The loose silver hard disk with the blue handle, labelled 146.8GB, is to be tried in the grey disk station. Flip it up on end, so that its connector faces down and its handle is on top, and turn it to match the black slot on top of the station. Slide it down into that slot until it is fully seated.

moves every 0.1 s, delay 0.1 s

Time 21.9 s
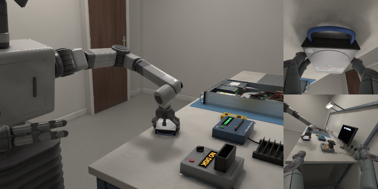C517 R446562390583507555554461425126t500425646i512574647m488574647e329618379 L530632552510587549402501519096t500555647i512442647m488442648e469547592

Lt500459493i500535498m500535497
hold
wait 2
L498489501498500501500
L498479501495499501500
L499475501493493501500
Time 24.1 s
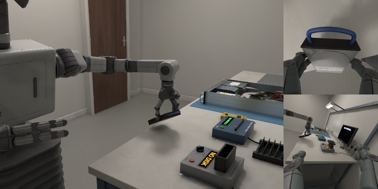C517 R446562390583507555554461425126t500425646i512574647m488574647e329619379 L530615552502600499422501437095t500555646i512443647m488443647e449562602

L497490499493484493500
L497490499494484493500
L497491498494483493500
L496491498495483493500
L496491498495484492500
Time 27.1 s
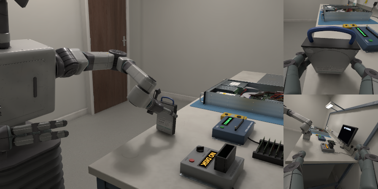C517 R446562390583507555554461425126t500425646i512574647m488574647e329618379 L529610546556552565575501434095t500555646i512443647m488443647e468548593

hold
hold
hold
L498496500500500499500
hold
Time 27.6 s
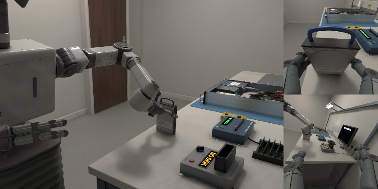C517 R446562391583507555554461425126t500425646i512574647m488574647e329618379 L529611546555550567577501436095t500555646i512443647m488443647e472543589

L497498499500500499500
L496500499500500498500
L496500500
L497498500
hold
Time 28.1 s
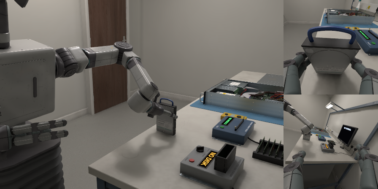C517 R446562390583507555554461425126t500425646i512574647m488574647e329618379 L528612545556549567577500436095t500555646i512443647m488443647e473543588

hold
L498497500
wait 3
L499498501t500474499i500520501m500521501
Lt500496500i500503500m500504500
Lt500501500i500499500m500499500
Lt500501500i500498500m500498500
Lt500501500i500498500m500498500
Lt500501500i500497500m500497500
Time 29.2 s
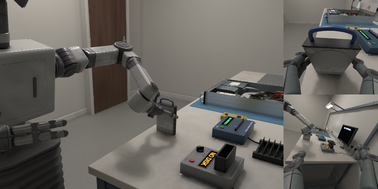C517 R446562390583507555554461425126t500425646i512574647m488574647e329618379 L529612546556549567577500436101t500559646i512441647m488441647e473543588

Lt500508500i500494500m500494500
Li500495500m500495500
Lt500505500i500498500m500498500
Lt500500499
L499497500499500500500t500502500i500496500m500496500
L499495500496500503500
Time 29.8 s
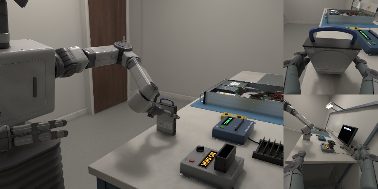C517 R446562390583507555554461425126t500425646i512574647m488574647e329618379 L528612546556549567577500436112t500566646i512437647m488437647e473543588

L499493501492500506500
L499490503489500509500
L499488503487500511500
L499488503486500512500
L500488502485500512500
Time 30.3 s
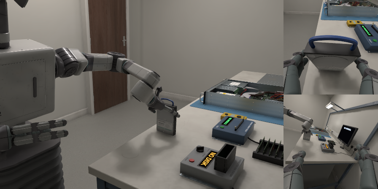C517 R446562391583507555554461425126t500425646i512574647m488574647e329618379 L528609546547567557577500437119t500569646i512432647m488432647e459560597

L501489502485500512500
L501489502485500512500
L500490502486501512500
L500491502486501512500
L500492503485500512500e498503500
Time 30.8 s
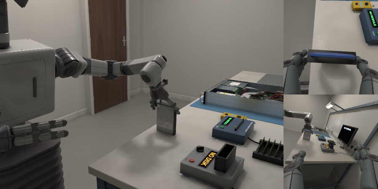C517 R446562390583507555554461425126t500425646i512574647m488574647e329618379 L529605547531588537577500436119t500569646i512432647m488432647e453569598

L501493503485500512500e500497501
L501494503486500512500e502493501
L501495502486500512500
L500497502486500512500
L500498502485500512500
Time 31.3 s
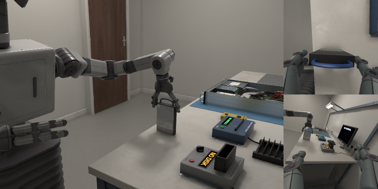C517 R446562390583507555554461425126t500425646i512574647m488574647e329618379 L529603547511599512577500436119t500569646i512432647m488432647e453568598

L500499503485500512500e503494500
L500500503486500512500t500498500i500503500m500503500
L500500503486500512500t500493502i500504501m500504501
L501501502486500512500t500499500i500500499m500500499
L501503502485500512500t500497500i500502500m500501500
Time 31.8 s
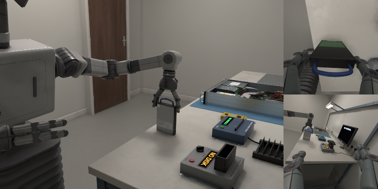C517 R446562390583507555554461425126t500425646i512574647m488574647e329618379 L529603548491599489577500436115t500566646i512435647m488434647e454567598

L500504502485500512500t500488502i500510502m500510502e507493498
L500504503485500512500t500501500i500501500m500501500
L500504502486500512500t500504499i500498499
L499505502487500511500t500506498
L500503502489500509500
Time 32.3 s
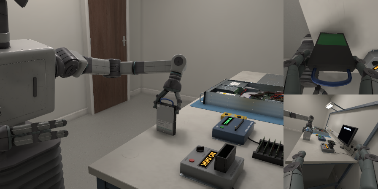C517 R446562390583507555553461425126t500425646i512574647m488574647e329618379 L530606548470588464577500436109t500564647i512438647m488438648e458564597

L499502501492500507500t500501500
L499500501495500504500
L498500500497500502500t500499500
hold
hold
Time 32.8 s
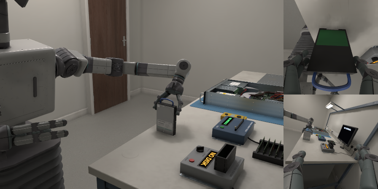C517 R446562390583507555554461425126t500425646i512574647m488574647e329618379 L530607549461579453577500436114t500566646i512435647m488436647e461562596

hold
hold
L499497499t500499500i500501500m500500499
L500496498500499500500t500495501i500504501m500503500
Lt500481502i500515502m500514502
Lt500496500i500504500m500504500
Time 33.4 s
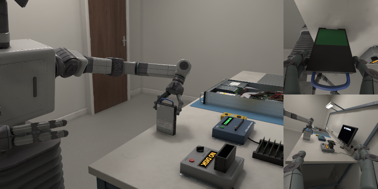C517 R446562390583507555554461425126t500425646i512574647m488574647e329618379 L531607548461579452577500437102t500559647i512440647m488440647e461562596

Lt500502499i500502499m500503499
Lt500494501i500506500m500505500
Lt500475501i500520501m500519501
Lt500459497i500531500m500531500
Lt500459496i500532499m500532499
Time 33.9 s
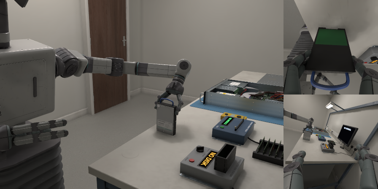C517 R446562390583507555554461425126t500425646i512574647m488574647e329618379 L531607548461579452577500437096t500557647i512444647m488444647e461562596

Lt500456493i500535497m500535497
hold
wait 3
L497486500500499500500
L498474499500496500500
L500460497499490500500
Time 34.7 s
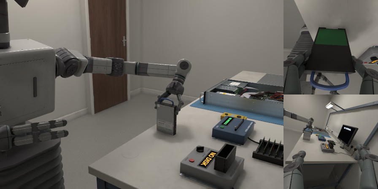C517 R446562390583507555554461425126t500425646i512574647m488574647e329618379 L531605548461579452578500438095t500556646i512444647m488444647e460563596

L501454496499484500500
L502455493498482500500
L503460489498481500500
L506466484498481501500
L508470479498481500500
